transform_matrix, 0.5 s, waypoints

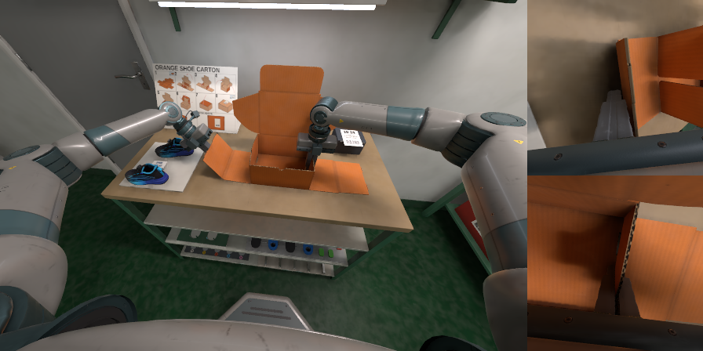R 639 -125 17, 0 0 -100, -3 -100 0, 3. L 653 239 20, -2 -59 -81, -3 -81 59, 0. Base. Head 6 49. Camera 132 9 547, 66 6 -75, 10 -100 0
right matrix: 0.999 -0.032 0.000 0.639 -0.032 -0.999 0.000 -0.125 0.000 0.000 -1.000 0.017; gripper: 0.003
left matrix: 0.999 -0.027 -0.019 0.653 -0.033 -0.808 -0.588 0.239 0.001 0.588 -0.809 0.020; gripper: 0.000
base: 0.000 0.000 0.000
head: 0.098 0.850

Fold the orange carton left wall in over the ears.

right matrix: 0.999 -0.033 -0.002 0.639 -0.033 -0.999 -0.003 -0.126 -0.002 0.003 -1.000 0.007; gripper: 0.000
left matrix: 0.999 -0.024 -0.023 0.653 -0.032 -0.775 -0.632 0.224 -0.003 0.632 -0.775 0.061
